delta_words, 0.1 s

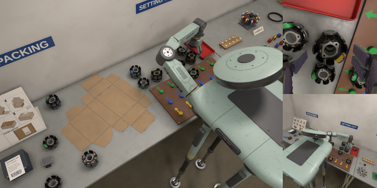R 371 1138 1176, 0 100 0, 70 0 -72, 93. Base. Camera 1225, 0 82 58, 100 0 0

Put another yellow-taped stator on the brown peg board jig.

R down 3 tipaway 0 B500500500
